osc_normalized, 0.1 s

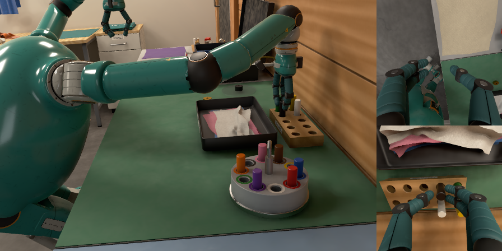R 584 -493 72, -1 1 -100, 54 84 0, 21, tips 0 -19 146, 12 19 146, -12 19 147. L 426 245 232, 1 0 -100, 71 -71 0, 42, tips 0 30 146, 12 -29 147, -12 -29 146. Base. Camera -164 -1115 433, 51 76 -40, 81 -58 -7

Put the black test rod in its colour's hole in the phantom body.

[0.000, 0.000, 0.000, 0.000, 0.000, 0.000, 0.81, 0.000, 0.000, 0.000, 0.000, 0.000, 0.000, 0.000, 0.000, 0.000, 0.000, 0.000, 0.000, 0.000, 0.000, 0.000, 0.33, 0.000, 0.000, 0.000, 0.000, 0.000, 0.000, 0.000, 0.000, 0.000, 0.000, 0.000, 0.000]
